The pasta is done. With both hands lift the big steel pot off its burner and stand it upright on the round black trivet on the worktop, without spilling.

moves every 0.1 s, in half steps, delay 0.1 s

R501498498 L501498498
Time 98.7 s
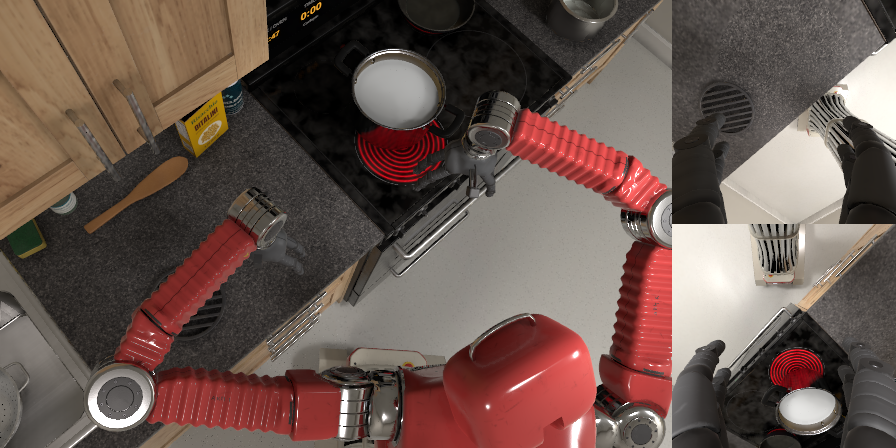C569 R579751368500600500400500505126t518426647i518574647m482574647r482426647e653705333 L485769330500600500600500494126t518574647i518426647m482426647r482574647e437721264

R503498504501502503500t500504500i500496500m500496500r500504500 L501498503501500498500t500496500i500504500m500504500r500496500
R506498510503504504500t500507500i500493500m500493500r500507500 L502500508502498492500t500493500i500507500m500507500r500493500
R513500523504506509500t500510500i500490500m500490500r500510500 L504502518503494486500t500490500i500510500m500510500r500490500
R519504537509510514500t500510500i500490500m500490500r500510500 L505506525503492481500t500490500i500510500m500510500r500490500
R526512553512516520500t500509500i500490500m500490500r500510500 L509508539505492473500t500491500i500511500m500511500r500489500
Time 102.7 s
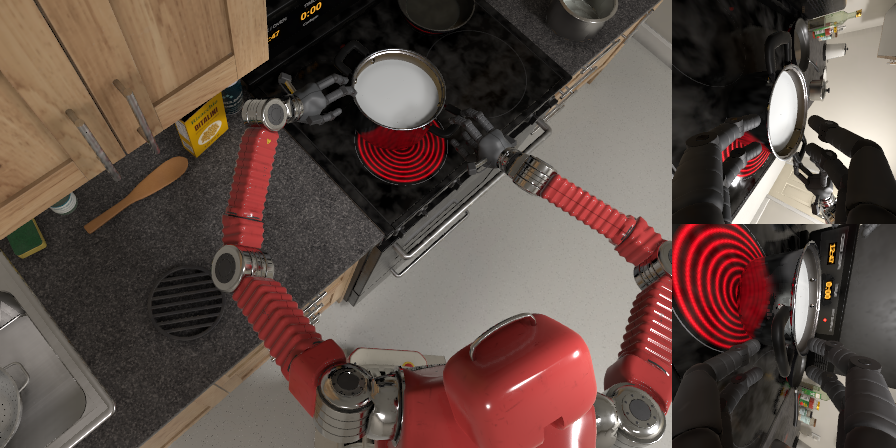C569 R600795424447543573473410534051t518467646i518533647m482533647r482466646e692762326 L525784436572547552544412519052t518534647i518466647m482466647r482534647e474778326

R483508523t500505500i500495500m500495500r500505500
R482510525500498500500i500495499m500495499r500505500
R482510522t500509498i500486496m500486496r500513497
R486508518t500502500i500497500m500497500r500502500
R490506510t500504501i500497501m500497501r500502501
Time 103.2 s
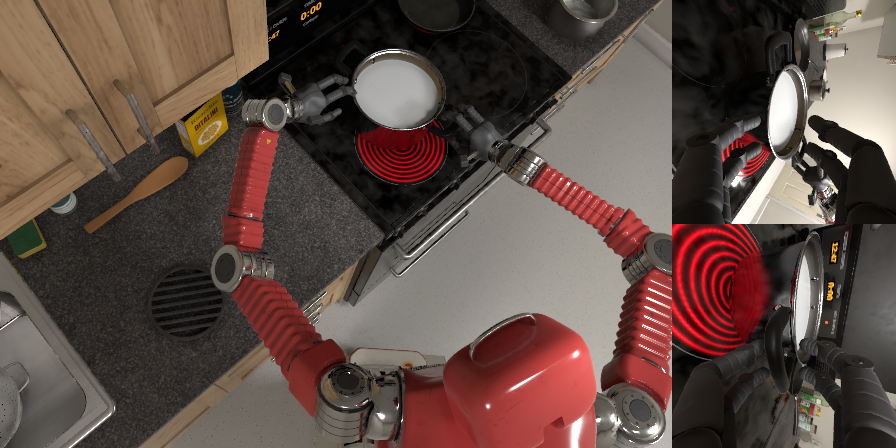C569 R595798431446543572473410533030t518476646i518522645m482522645r482477645e686762330 L525784436572547552544412519052t518534647i518466647m482466647r482534647e474778326

R495502504t500502501i500499502m500499502r500502502
Rt500504501i500496501m500496501
Rt500505500i500495500m500495500r500505500
R501496498t500505500i500495500m500495500r500506500
Rt500506500i500494500m500494500r500506500
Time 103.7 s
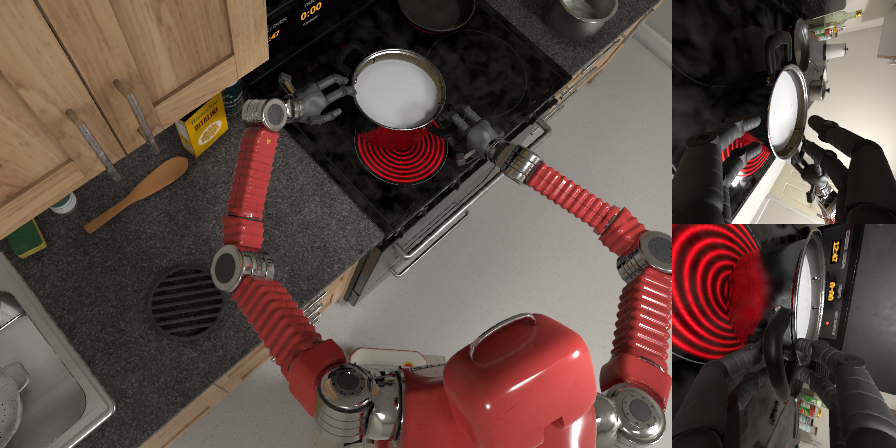C569 R594799432446543572472410533022t518481647i518519647m482519647r482480647e683762331 L525784436572547552544412519052t518534647i518466647m482466647r482534647e474778326

Rt500505500i500495500m500495500r500506500
Rt500505500i500495500m500495500r500506500
Rt500506500i500494500m500494500r500506500
Rt500505500i500495500m500495500r500506500
R499496497t500505500i500494500m500494500r500506500
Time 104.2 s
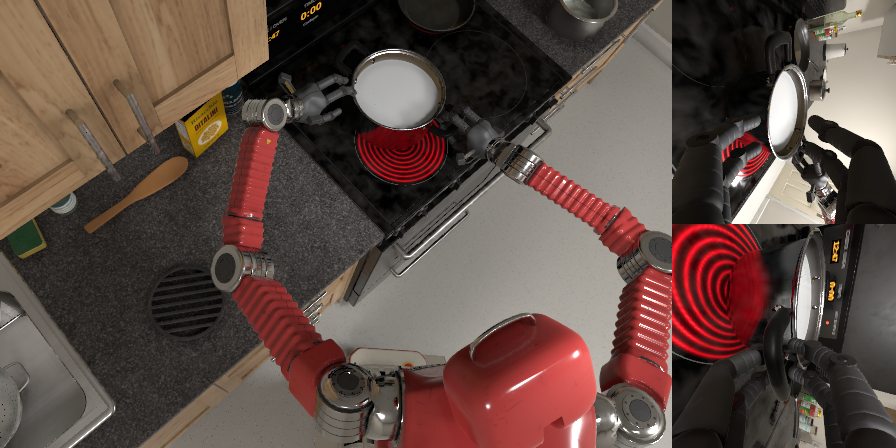C569 R595799432446543572472410533006t518489647i518511647m482511647r482489647e683762331 L525784436572547552544412519052t518534647i518466647m482466647r482534647e474778326

R497496494500502500500t500506500i500494500m500494500r500506500
R492496489500504500500t500505498i500493497m500493497r500508497
R484496480500510500500t500514492i500480488m500480488r500521488e495524497
R477496472500516500500t500523484i500468477m500468477r500533476
R469494461500522500500t500518489i500476485m500475484r500525483
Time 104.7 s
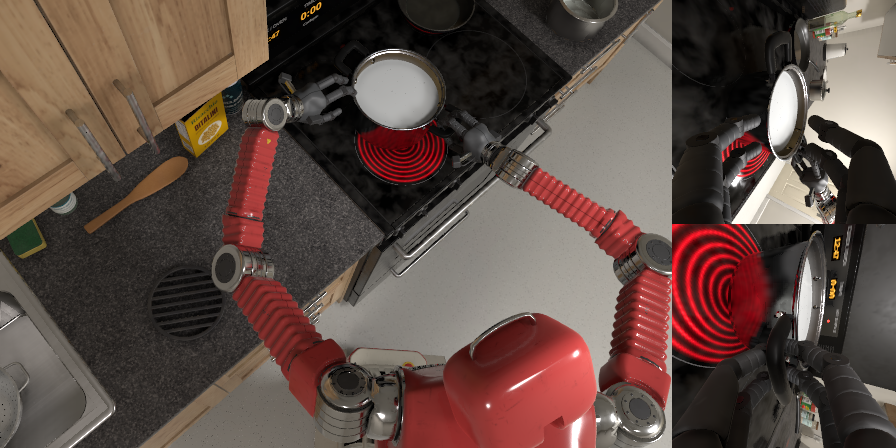C569 R593799430449544574473410535000t518493646i518505646m482506646r482495646e683765330 L525784436572547552544412519052t518534647i518466647m482466647r482534647e474778326

R460492452500524500500r500525484
R453492443500528500500t500525484i500467476m500465475r500535474
R452492436502532501500r500535474
R453490430502532501500t500526484 L500496496
R462490427502530501500e450530505
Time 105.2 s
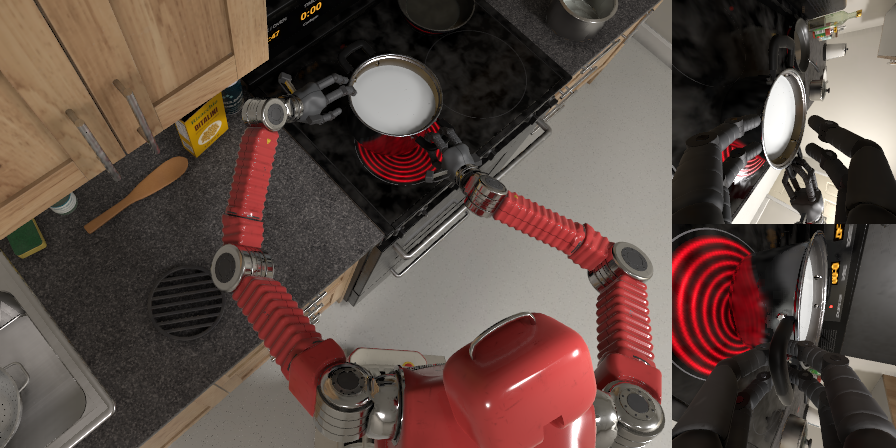C569 R585800419468544584482410540000t518494645i518503644m482505645r482496645e676778330 L525784436572547552544412519052t518534647i518466647m482466647r482534647e474778326

R482490427500522500500r500531476e475518500
R508490425500512500500r500533476e507514490
R538490437500500500500i500467476e548506478
R560492451500488500500m500465474r500534475e580496468
R573492469500480500500e599484460
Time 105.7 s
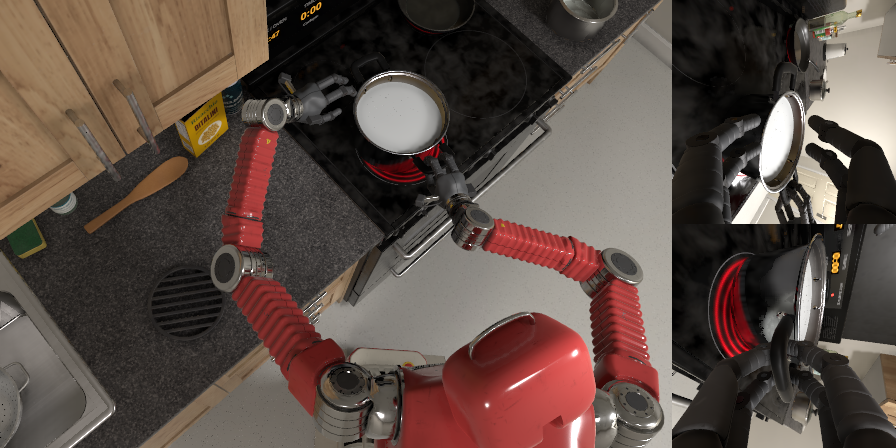C569 R585800401480543588488410541000t518494646i518503644m482505646r482496645e673783328 L525784436572547552544412519052t518534647i518466647m482466647r482534647e474778326

R577492482500476500500e607472453
R578492498499472502500
R577492509498470499500
R571492524498468499500
R564494537500468500500
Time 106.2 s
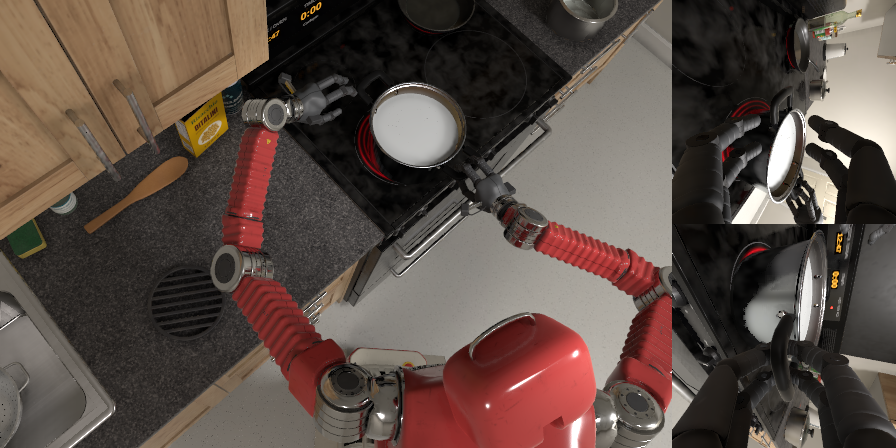C569 R603800400459544580478410538000t518494646i518503644m482505646r482496645e698776316 L525784436572547552544412519052t518534647i518466647m482466647r482534647e474778326

R556494543500468500500
R549494549500468500500
R535492541499478502500e507418517
R525492529499488502500
R514492516500492500500t500525485i500468477m500468477r500532477
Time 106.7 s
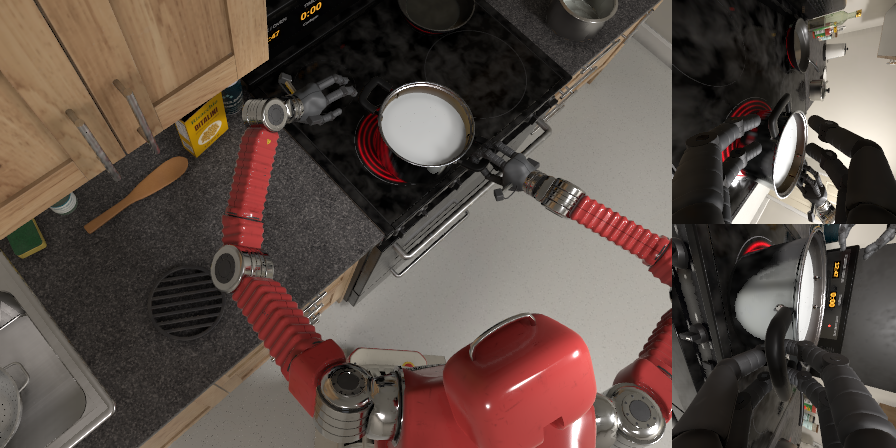C569 R613800410440543567470410531000t518494645i518503644m482503644r482497645e707759314 L525784435572547552544412519052t518534647i518466647m482466647r482534647e474778326

R506496510500492500500
R505496512500490500500t500526484i500467476m500467476r500535475
R511494517e478428524
R507498522500496500500
R502500517500494500500m500466475r500536474
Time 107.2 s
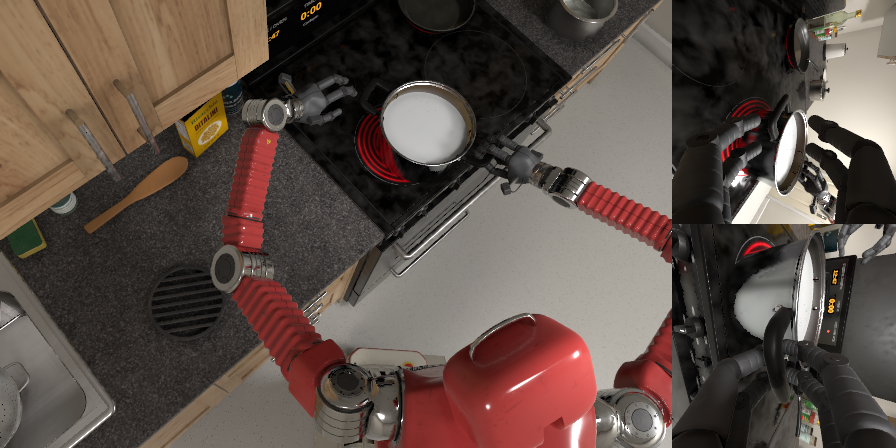C569 R615800414435543563468410529000t518494645i518503644m482504645r482495645e704744319 L525784435572547552544412519052t518534647i518466647m482466647r482534647e474778326

R515494519501494498500
R528490533501488498500
R530492546501482498500e435460533
R526492553501476498500e449506532
R521496554500474500500e455538533
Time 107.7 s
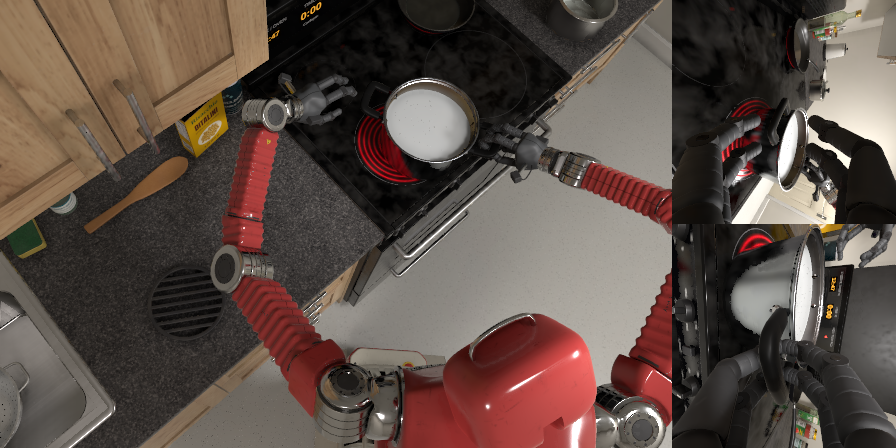C569 R619799422428543555465410524000t518494645i518503644m482504645r482495645e688724328 L525784435572547552544412519052t518534647i518466647m482466647r482534647e474778326

R517496552498476499500e453548534
R512496545498480499500e455552528
R508496536500484500500e460552524 Le500498500
R505496525500490500500e469542515
R501496514501494498500e482528508
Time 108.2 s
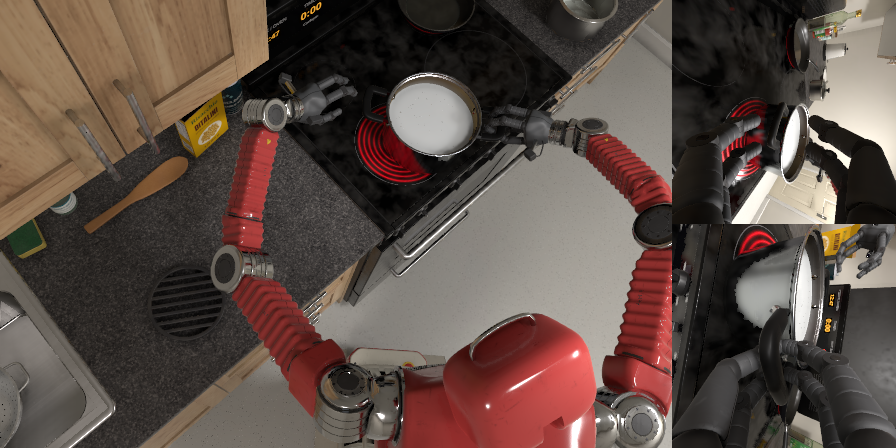C569 R622799433418543539460410517000t518494645i518503644m482504645r482495645e677736336 L525784435571547552544412519052t518534647i518466647m482466647r482534647e474778326

hold
hold
hold
hold
hold
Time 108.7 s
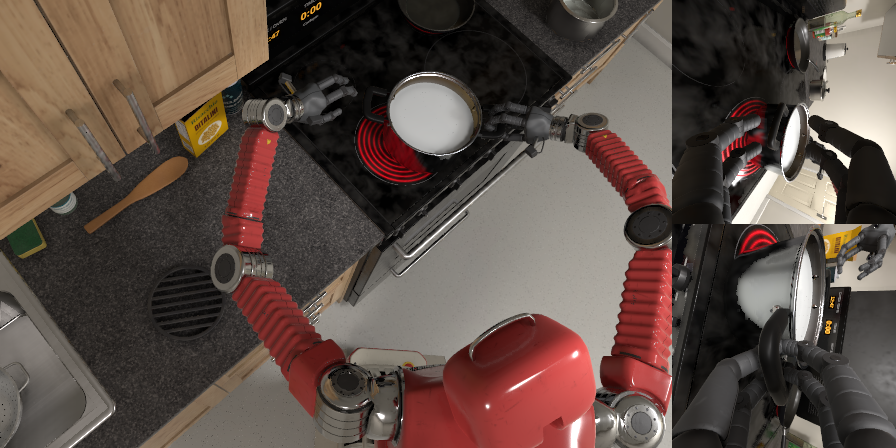C569 R622799434418543537460410516000t518494645i518503644m482504645r482495645e675740337 L525784435572547552544412519052t518534647i518466647m482466647r482534647e474778326

hold
hold
hold
hold
hold
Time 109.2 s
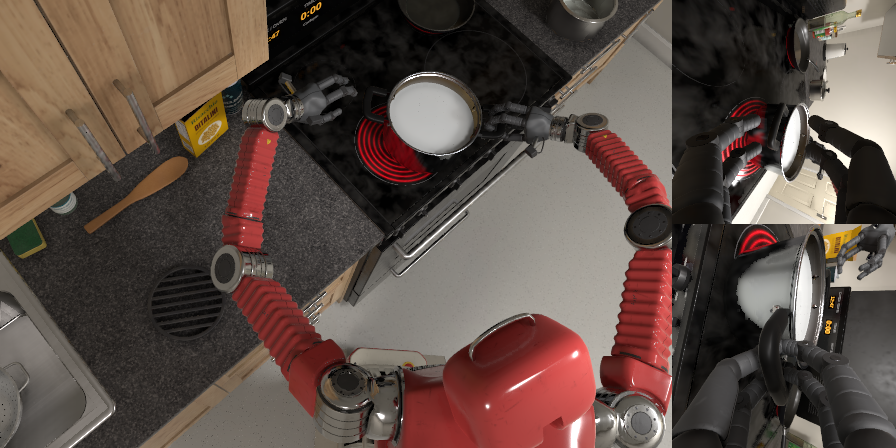C569 R622799434418543537460410516000t518494645i518503644m482504645r482495645e675740337 L525784435572547552544412519052t518534647i518466647m482466647r482534647e474778326

hold
hold
hold
hold
hold
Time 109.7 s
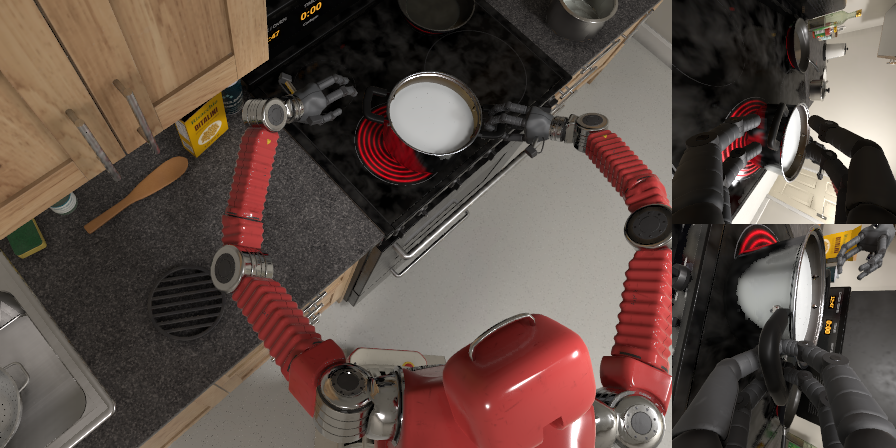C569 R622799434418543537460410516000t518494645i518503644m482504645r482495645e675740337 L525784435572547552544412519052t518534647i518466647m482466647r482534647e474778326

hold
hold
R502496501 L507502495t500497500i500503500m500503500r500497500
R503496499500500500500 L518512492t500495500i500505500m500505500r500495500
R506496497e510506498 L532524492500496500500t500495500
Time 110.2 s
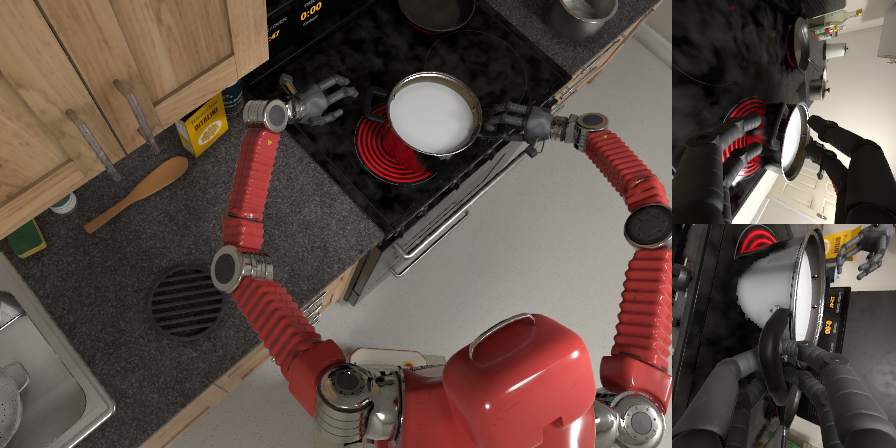C569 R622799434418543537460410516000t518494645i518503644m482504645r482495645e675740337 L526784435572547552544412519050t518533647i518467647m482467647r482533647e474779326

R509496496e514510499 L544532494500494500500t500499500i500501500m500501500r500499500
R510496494500498500500e511510497 L547532500500494500500t500493498i500509498m500509498r500491498
R507494495e505506498 L544526507t500498500i500501500m500501500r500499500
Rt500526483 L540528514500498500500t500497499i500504499m500504499r500496499
R504494497 L535522519t500502501i500498501m500498501r500502501
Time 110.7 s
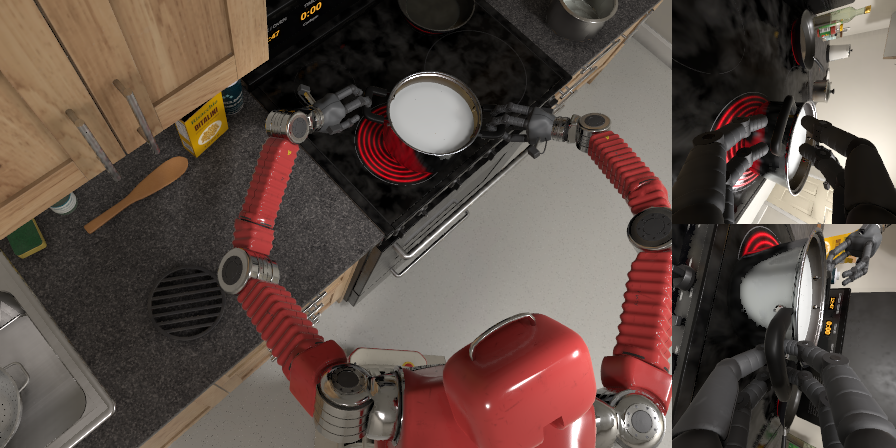C569 R623799433418543537459410515000t518494646i518503644m482504645r482495645e677742336 L537793436570547555543412521037t518526646i518473646m482473646r482527646e477783325

L537520520
L534518521t500500501i500500501m500500501r500500501
L526514519t500495500i500505500m500505500r500495500
L520510513
L511502506t500494500i500505500m500505500r500495500
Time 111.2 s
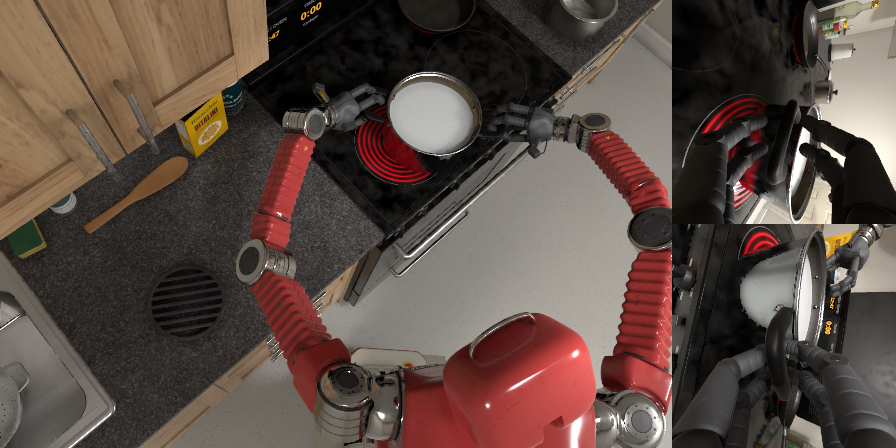C569 R624799433418543537460410515000t518494646i518503644m482504645r482495645e677742336 L545799442569547555543412521034t518525647i518475647m482475647r482525647e485784330

L504498500t500495500i500505500m500505500r500495500
Lt500495500i500505500m500505500r500495500
Lt500495500i500505500m500505500r500495500
Lt500500499i500505500m500505500r500495500
Lt500501499i500505500m500505500r500495500
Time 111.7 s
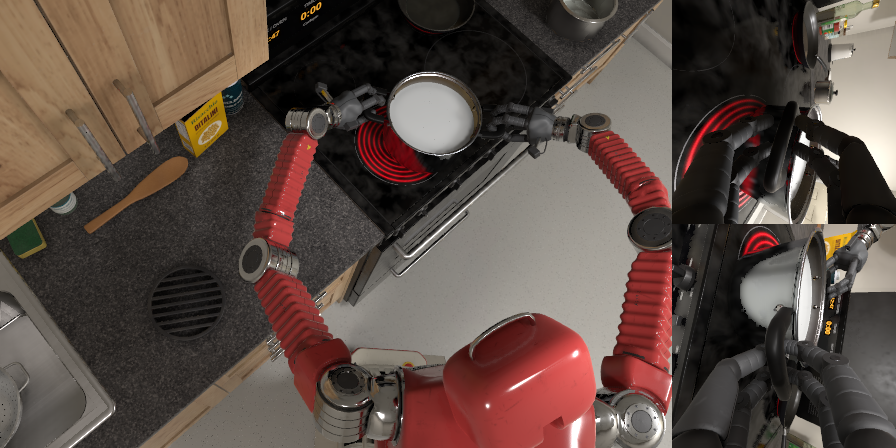C569 R624799433418543537460410515000t518494646i518503644m482504645r482495645e677742336 L547799442569547555543412521021t518519647i518482647m482482647r482518647e487784331

Li500505500m500505500r500495500
Li500505500m500505500r500495500
Lt500501500i500505500m500505500r500495500
Li500505500m500505500r500495500
Li500505500m500505500r500495500
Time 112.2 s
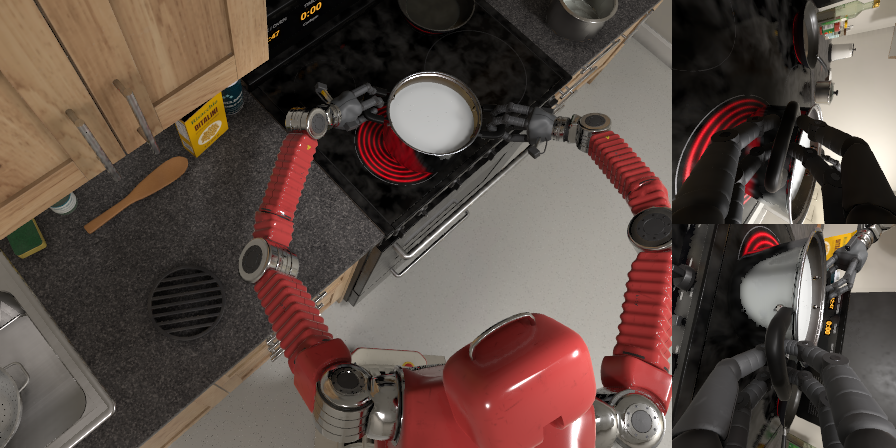C569 R624799433418543537460410515000t518494646i518503644m482504645r482495645e677742336 L546799442569547555543412521017t518521646i518488647m482489647r482511647e487784331

Li500501500m500505500r500495500
Lm500505500r500495500
Lt500490497i500516492m500514493r500486493
Lt500479491i500531482m500527482r500473482
Lt500472486i500540472m500536472r500464472
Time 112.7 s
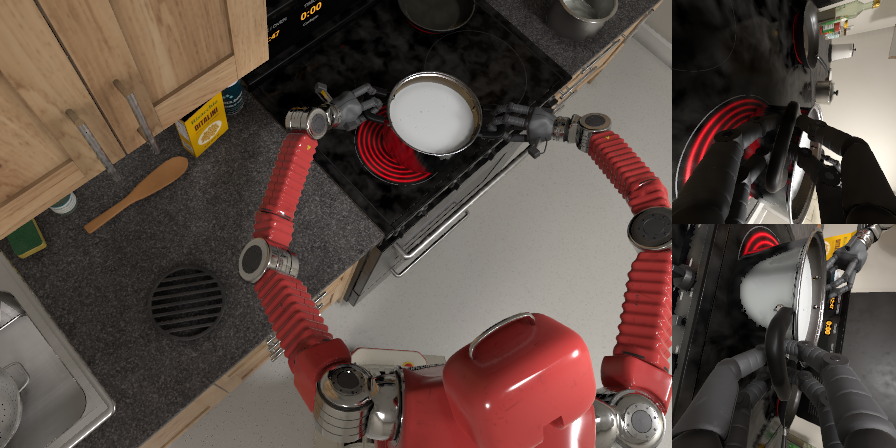C569 R624799433418543537460410515000t518494646i518503644m482504645r482495645e677742336 L546800442569547555543412521013t518520646i518491646m482494646r482506646e487784331

Li500538473m500535474r500465474
L499492497t500473487i500538473
hold
Lt500474488
hold
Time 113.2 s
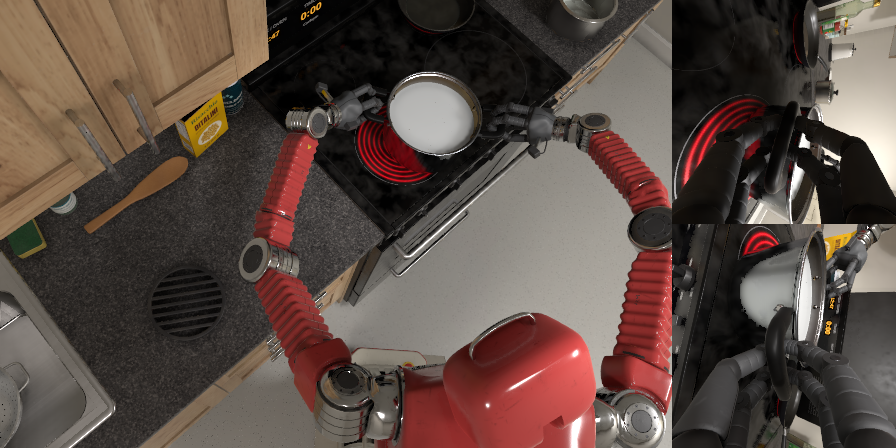C569 R624799434418543537460410515000t518494646i518503644m482504645r482495645e677742336 L547800442569547555543412521009t518518645i518492646m482495645r482505645e487784331

hold
R502488496 L497486496
R502480496 L497480496
R500468496e511490497 L497466496502498501500
R500452496e519486490 L496452495
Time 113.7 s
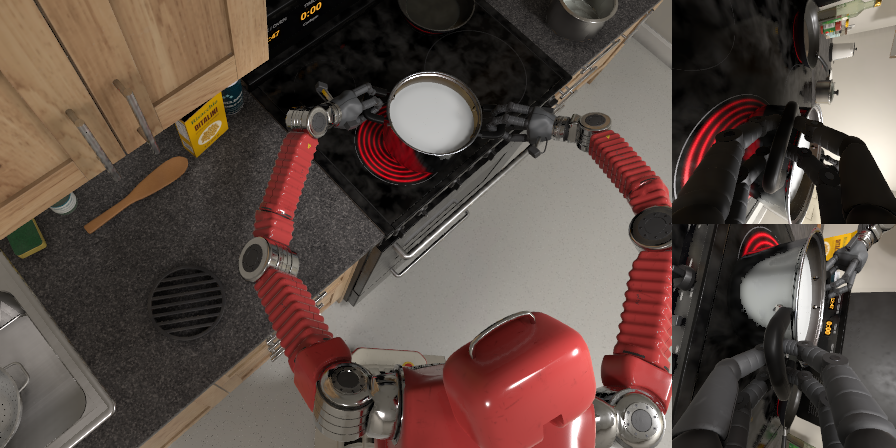C569 R623799433418544536459410516000t518493646i518503644m482504645r482495645e677741336 L547799443569547554543412521010t518516645i518490647m482495645r482505645e487784331

R496436491e522476489 L490436490t501478489i500541471
R487426482e523462487 L482422479t501480489
R470416466502498501500e525452484 L462418461505498498500
R455426453e530460482 L441422444505496498500
R436448446500496500500 L425440433505494498500
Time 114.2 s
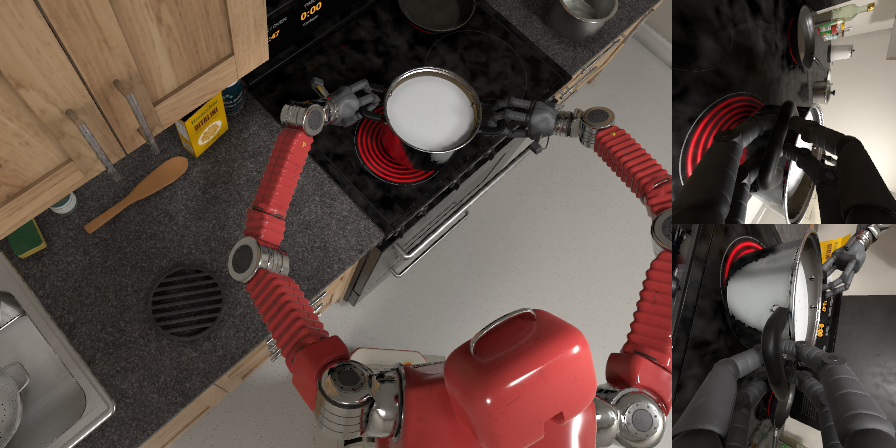C569 R619789430417543536460410515000t518491646i518501644m482504645r482495646e683736333 L542791438569548555543413522010t518512644i518487648m482495645r482504645e482781329

R427462441501496498500 L416450428505494498500
R423468436501496498500r500537473 L412464423503494499500
R422472434500496500500 L411464421
R422474434500494500500 L413466420504496500500
R424474435501494498500 L414466423504494500500
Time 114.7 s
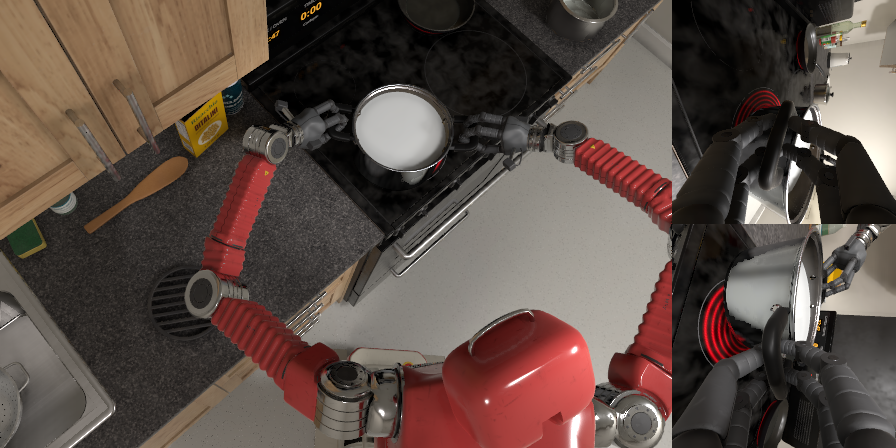C569 R598787416416543532459410514000t518491646i518501644m482503644r482494646e687730330 L521787421566548557542413524010t518511644i518485649m482495645r482504645e462782312

R425474437501496498500 L413468424504494500500e439482415
R423474436500496500500 L413470422504494500500e442476413
R424476435500496500500 L413470422504494500500e442460408
R426476435501494498500 L416468424504494500500e444442409
R441476448 L431468438e454434428
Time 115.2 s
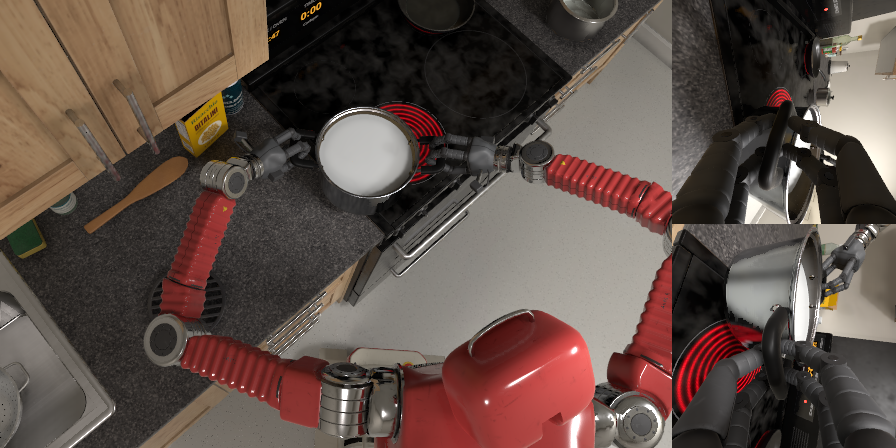C569 R577786401414543528459410512000t518491646i518501644m482503644r482494646e684728331 L500787402564548561540412526010t518511644i518485649m482495645r482504645e445777289

R458478460501498498500 L447470454504496502500i500546468e467440444
R468478467500498500500 L459472462e476448456
R470478468 L461470463e483462459
R465478463501498498500 L456470459504498500500e492492460
R460476461501496498500 L452470454504496500500e502528458
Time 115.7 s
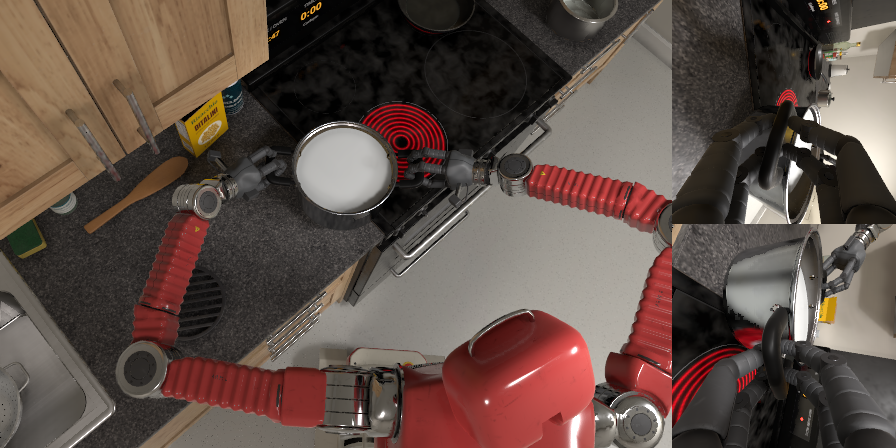C569 R565786392413543526459410511000t518491646i518501644m482503644r482494646e679727333 L488787391563548562540412527010t518511644i518485649m482495645r482504645e438765274

R457478461 L450472453e509548457
R452480459501498498500 L445472450504496502500
R438478447501496498500 L431472438504494502500
R426478435 L420472425504494502500
R421478431500496500500 L413474420504494502500
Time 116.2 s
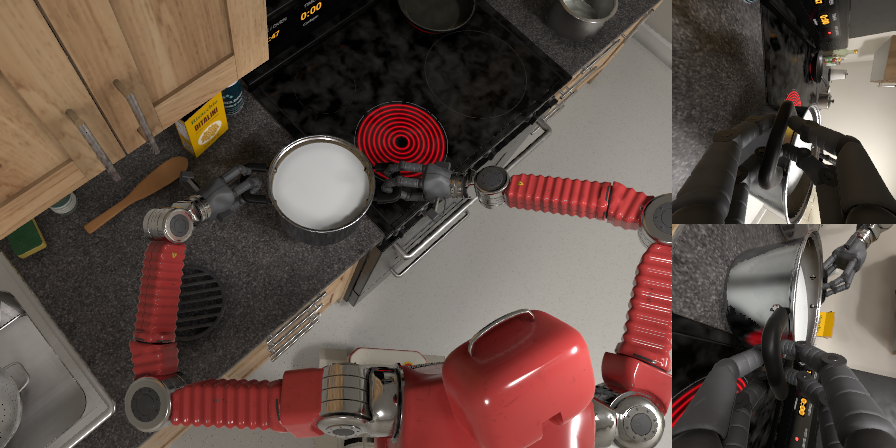C569 R550786382413543524458410509000t518491646i518501644m482503644r482494646e672726336 L473787378560547564539412528010t518511644i518485649m482494645r482504645e440776261

R422478434500494500500 L415474421504494502500
R424480439501494498500 L418474425504494502500
R424480439501496498500 L418474425504494502500
R424480435501496498500 L418476425
R431480438501496498500 L425476428504496502500
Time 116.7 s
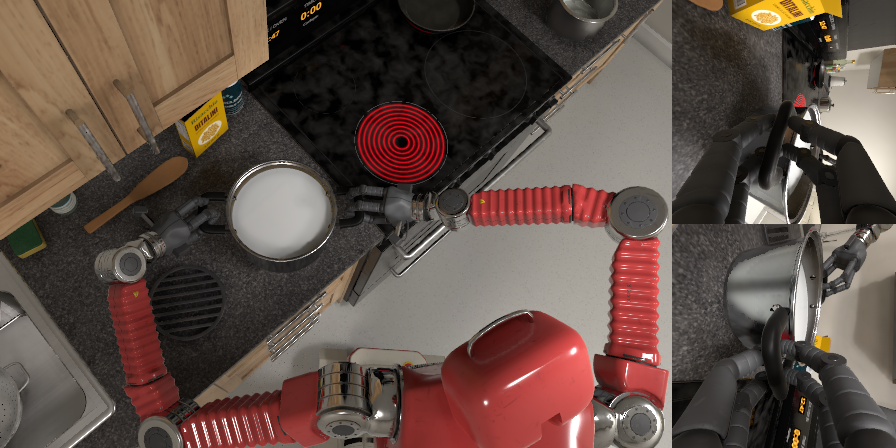C569 R528786366412543520458410507000t518491646i518500644m482503644r482494646e656727340 L451787360557547567537412530010t518511644i518485649m482495645r482504645e445786248

R441480448500496500500 L435474436504496502500
R454480459 L447474447504496502500
R466480466501498498500 L459474458e500492484
R475480471 L469476465e498490487
R486478479 L479474475504498502500
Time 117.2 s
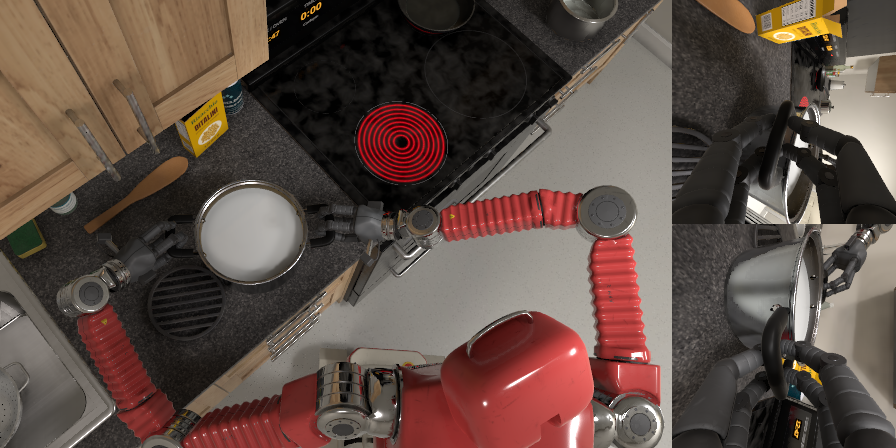C569 R513786356411543517457410506000t518491646i518500644m482503644r482494646e642728341 L436787347556547568536412531010t518511644i518485649m482495645r482504645e447787242

R496480486500498500500 L488474484
R503480495
L499476493
hold
hold
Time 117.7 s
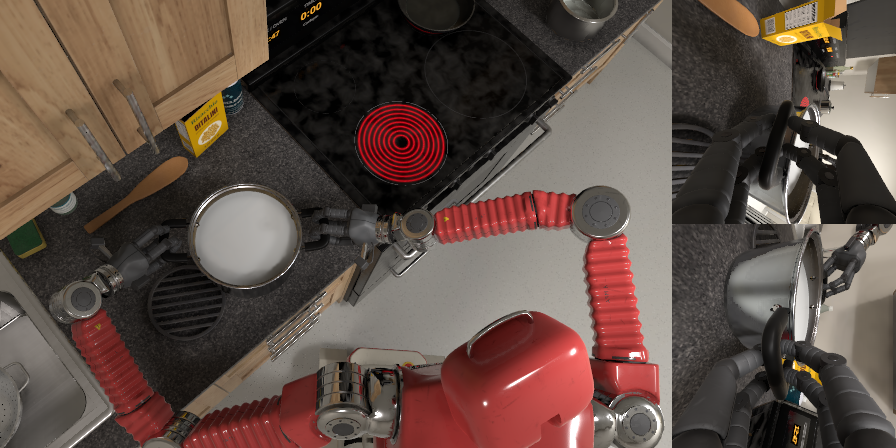C569 R511786354411543516458410506000t518491646i518500643m482503644r482494646e639728341 L434787345555547569536412531010t518511644i518485649m482495645r482504645e447787242

hold
Re503496499
Re508510502
R507480495e508510502
Re508512502
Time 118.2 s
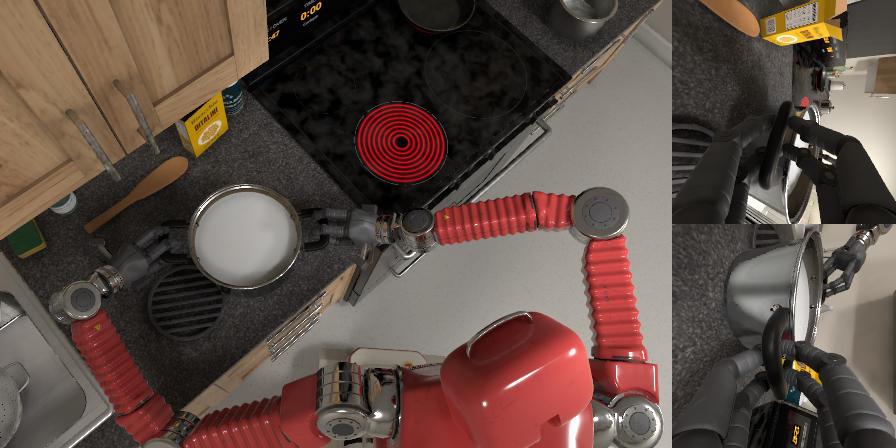C569 R511786354411543517458410506000t518491646i518500643m482503644r482494646e640731341 L434787345555547569536412531010t518511644i518485649m482495645r482504645e447787242

Re508514502
Re510516503
Re508522502
Re511526501
Re506530501
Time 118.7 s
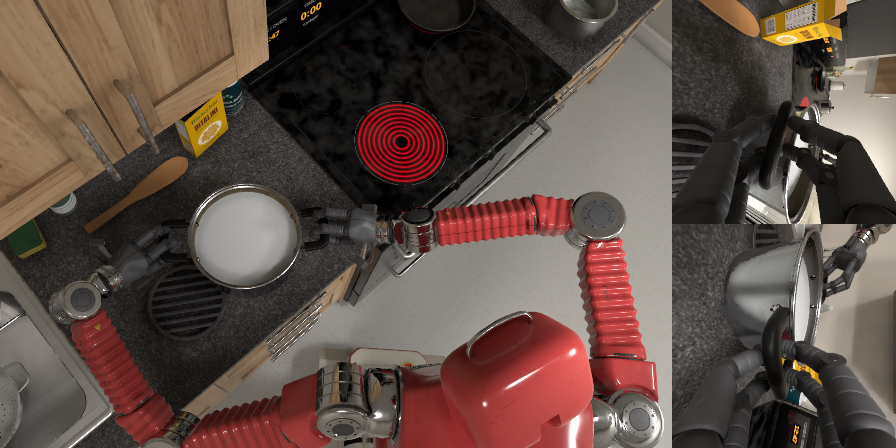C569 R511786354411543517457410506000t518491646i518500643m482503644r482494646e643740342 L434787345555547569536412531010t518511644i518485649m482494645r482504645e447787242

R506476492500500500500e507538499
R506480492e507548499
Re506554497
Re506554494
R505476491e499546493 L498472492
